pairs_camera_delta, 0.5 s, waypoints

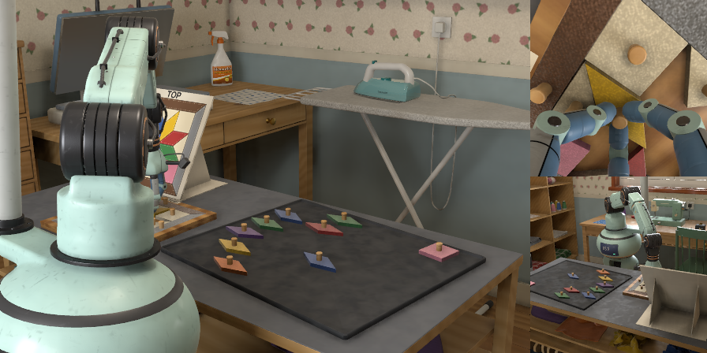R -288 74 1780, 0 95 31, -56 26 -79, 8, tips 0 -11 146, 11 6 146, -10 6 146. Base. Camera 1413, -2 -95 -30

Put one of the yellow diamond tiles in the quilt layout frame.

position x=+3 y=+3 z=+3 grip=-8 thumb thumb_x=+0 thumb_y=+5 thumb_z=-2 index index_x=-7 index_y=-4 index_z=-3 middle middle_x=+7 middle_y=-3 middle_z=-4 | base forward=+0 left=+0 turn_left=+0.0
